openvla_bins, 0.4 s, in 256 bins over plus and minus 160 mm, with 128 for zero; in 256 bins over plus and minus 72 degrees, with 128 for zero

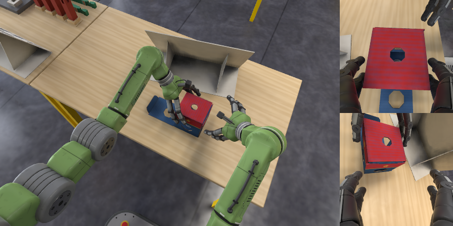R 187 17 775, -20 -24 95, 54 -84 -10, 126, tips 18 -73 146, 18 73 147, -18 73 147, -18 -73 147. L 70 -24 849, 53 61 58, -45 79 -42, 122, tips 18 69 147, 18 -69 146, -18 -69 147, -18 69 146. Base. Camera 851, 1 -46 -89

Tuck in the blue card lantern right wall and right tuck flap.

120 122 128 116 114 128 255 128 128 128 128 128 128 128 128 128 128 128 128 83 97 111 148 129 118 246 128 128 127 128 128 128 128 128 128 128 128 128 128 128 128
